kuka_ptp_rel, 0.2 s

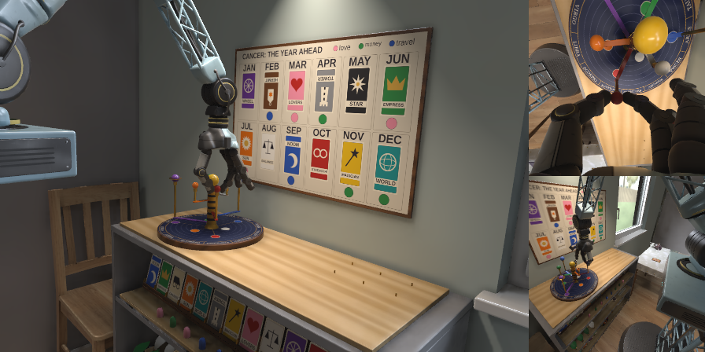R joints -17 40 -19 111 23 33 1, 676 16 1070, 0 0 -100, 95 -32 0, 17, tips 0 -21 175, 30 96 176, 0 19 178, -30 103 174. Torso joints 717. Camera -181 -782 1301, 80 58 -16, 59 -80 5

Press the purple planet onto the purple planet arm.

PTP_REL {A1 -0.07, A2 0.01, A3 0.00, A4 0.00, A5 0.00, A6 0.00, A7 0.07}
GRIP(1.8)
